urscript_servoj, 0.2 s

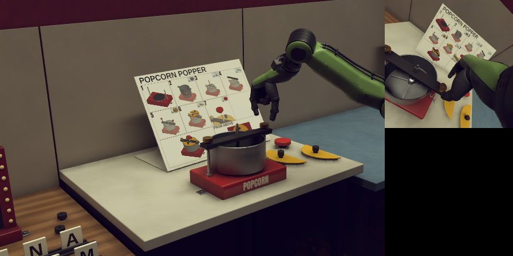R joints 34 30 92 -98 40, 590 -425 175, 3 -4 -100, 64 -77 5, 28, tips 15 17 125, 15 77 126, 6 43 74, -10 40 66. Torso joints 752. Base. Camera 697 897 528, 7 -96 -28, -100 -5 -5
servoj([0.6016, 0.5165, 1.6037, -1.7024, 0.6911])
rq_move(179)
set_thumb([0.015, 0.017, 0.125])
set_index([0.015, 0.077, 0.126])
set_middle([0.006, 0.043, 0.074])
set_ring([-0.010, 0.040, 0.066])
set_torso([0.752])
set_base([0.000, 0.000, 0.0000])

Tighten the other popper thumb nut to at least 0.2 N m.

servoj([0.6045, 0.5172, 1.6013, -1.7022, 0.6894])
rq_move(183)
set_index([0.015, 0.076, 0.126])
set_middle([0.006, 0.044, 0.075])
set_base([0.000, 0.000, 0.0001])
